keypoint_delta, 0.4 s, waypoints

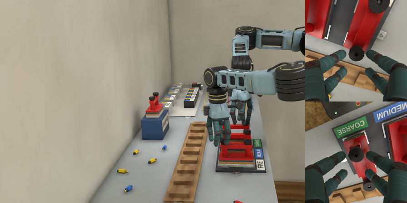R 319 491 1616, 0 100 0, -52 0 -86, 34, tips 18 -25 131, 19 25 131, -19 24 131, -19 -24 131. L 197 492 1402, 0 100 0, 17 0 -99, 33, tips 19 25 131, 19 -25 131, -19 -24 131, -19 25 131. Base. Camera 596, -2 24 97, 100 6 0

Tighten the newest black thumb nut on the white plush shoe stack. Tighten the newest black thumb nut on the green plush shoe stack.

R499500498492500499508500501t500500501i500500500m500500500r500500500 L500500498506499506495500494t500500500i500500500m500500500r500499499 B500500500
